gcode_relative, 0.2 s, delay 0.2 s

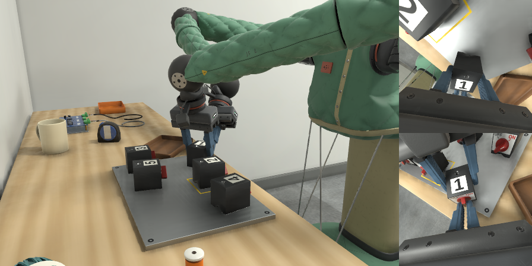R 727 148 842, 47 48 -74, 65 -76 -8, 8. L 769 184 852, -20 -17 -97, 65 -76 0, 50. Camera 1075 946 1130, -36 -89 -27, -93 38 -2

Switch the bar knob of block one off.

T1 G91 G1 X-0.1 Y0.4 Z0.7 A-6.2 B-5.3 C-0.1 S0.0
T2 G91 G1 X0.0 Y0.1 Z0.0 A0.0 B0.0 C0.0 S39.7
